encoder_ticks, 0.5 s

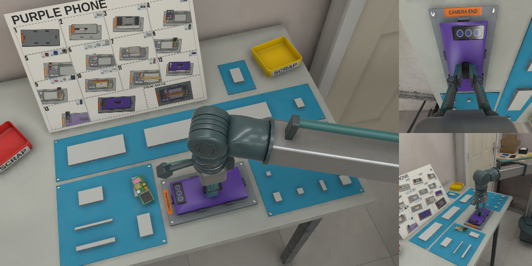R joints 22 96 256 238 0 -95 158, 930 -357 33, 0 0 -100, 0 -100 0, 15. Torso joints 531. Base. Camera 1011 -22 813, -10 -52 -85, -97 24 -4
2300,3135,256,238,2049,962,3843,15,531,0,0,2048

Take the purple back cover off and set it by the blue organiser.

2300,3138,256,239,2049,959,3843,9,531,0,0,2048
